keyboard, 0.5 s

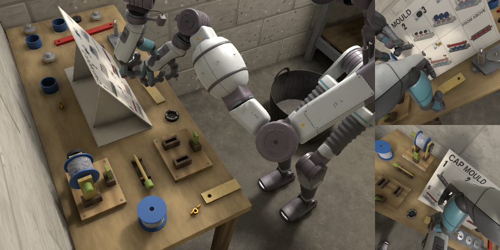R -106 737 844, 38 90 20, -80 43 -41, 15, tips 24 33 134, 26 83 135, 9 54 93. L -68 860 914, 1 100 0, 88 -1 48, 28, tips 24 -25 133, 25 -92 135, 9 -55 93. Base. Camera 933, 3 76 64, 100 -3 0

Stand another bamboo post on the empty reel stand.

R> x1 L> a14 f3 w8 q3
